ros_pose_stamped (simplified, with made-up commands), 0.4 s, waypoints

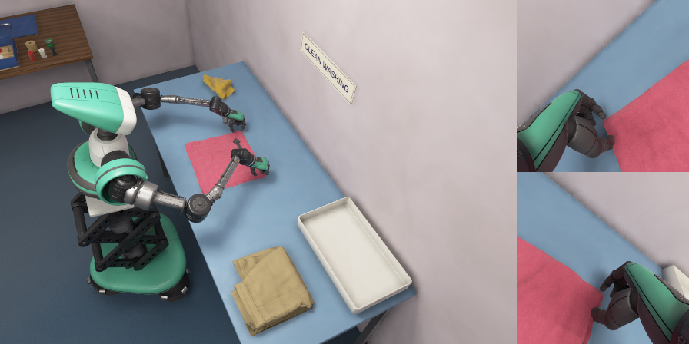R 670 -160 831, 2 0 -100, 100 -6 2, 20, tips 15 23 124, 15 71 126, 7 43 74, -10 41 66, -22 39 59. L 687 162 829, 1 0 -100, -100 6 -1, 20, tips 15 -23 124, 16 -71 126, 6 -43 75, -10 -41 66, -22 -39 59. Base. Camera 124 -1248 2320, 28 57 -77, 91 -42 2
right_pose: {position: {x: 0.6698, y: -0.1598, z: 0.8309}, orientation: {x: 0.729, y: 0.684, z: 0.007, w: 0.005}}
right_gripper: {position: 0.0195}
right_thumb: {thumb_x: 0.0145, thumb_y: 0.0226, thumb_z: 0.1244}
right_index: {index_x: 0.0149, index_y: 0.0707, index_z: 0.1257}
right_middle: {middle_x: 0.0066, middle_y: 0.0435, middle_z: 0.0740}
right_ring: {ring_x: -0.0099, ring_y: 0.0407, ring_z: 0.0658}
right_little: {little_x: -0.0215, little_y: 0.0391, little_z: 0.0594}
left_pose: {position: {x: 0.6870, y: 0.1617, z: 0.8294}, orientation: {x: -0.684, y: 0.730, z: -0.006, w: 0.004}}
left_gripper: {position: 0.0195}
left_thumb: {thumb_x: 0.0149, thumb_y: -0.0226, thumb_z: 0.1244}
left_index: {index_x: 0.0155, index_y: -0.0710, index_z: 0.1257}
left_middle: {middle_x: 0.0061, middle_y: -0.0433, middle_z: 0.0747}
left_ring: {ring_x: -0.0099, ring_y: -0.0405, ring_z: 0.0657}
left_little: {little_x: -0.0218, little_y: -0.0391, little_z: 0.0593}
base: {forward: 0.0000, left: 0.0000, turn_left: 0.000}

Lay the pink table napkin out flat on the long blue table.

right_pose: {position: {x: 0.6696, y: -0.1600, z: 0.8153}, orientation: {x: 0.730, y: 0.684, z: 0.007, w: 0.005}}
right_gripper: {position: 0.0197}
right_thumb: {thumb_x: 0.0147, thumb_y: 0.0221, thumb_z: 0.1244}
right_index: {index_x: 0.0148, index_y: 0.0709, index_z: 0.1256}
right_middle: {middle_x: 0.0066, middle_y: 0.0436, middle_z: 0.0737}
right_ring: {ring_x: -0.0099, ring_y: 0.0407, ring_z: 0.0657}
right_little: {little_x: -0.0214, little_y: 0.0392, little_z: 0.0596}
left_pose: {position: {x: 0.6877, y: 0.1621, z: 0.8142}, orientation: {x: -0.684, y: 0.730, z: -0.005, w: 0.008}}
left_gripper: {position: 0.0197}
left_thumb: {thumb_x: 0.0150, thumb_y: -0.0226, thumb_z: 0.1244}
left_index: {index_x: 0.0154, index_y: -0.0711, index_z: 0.1256}
left_middle: {middle_x: 0.0060, middle_y: -0.0432, middle_z: 0.0747}
left_ring: {ring_x: -0.0099, ring_y: -0.0406, ring_z: 0.0655}
left_little: {little_x: -0.0214, little_y: -0.0396, little_z: 0.0589}
